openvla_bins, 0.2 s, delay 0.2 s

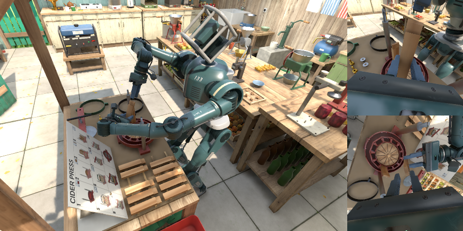R -209 -106 953, -31 90 32, -27 24 -93, 27. L -247 5 981, 27 -24 93, 92 35 -18, 29. Base. Camera 846, 5 -77 -64

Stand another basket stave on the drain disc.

125 135 130 128 129 127 62 128 128 128 128 128 128 46 128 128 128
